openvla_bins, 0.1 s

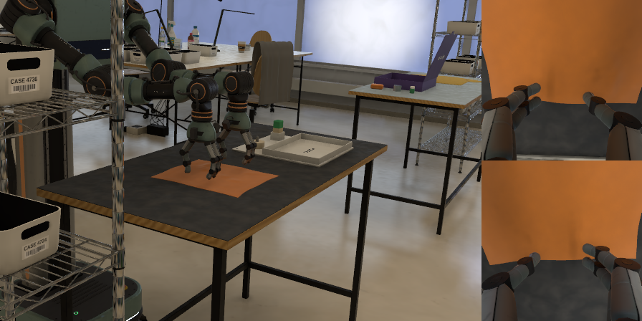R -118 29 1740, -5 96 26, 86 18 -48, 64, tips 0 -42 146, 12 39 147, -12 39 147. L -17 -12 1905, -5 96 27, -86 -18 48, 64, tips 0 42 146, 12 -40 147, -12 -40 147. Base. Camera 533, 5 -96 -26

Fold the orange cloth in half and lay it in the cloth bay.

128 133 129 128 128 128 131 128 128 128 128 128 128 128 128 128 128 133 129 128 128 128 130 128 128 128 128 128 128 128 128 128 128 128 128
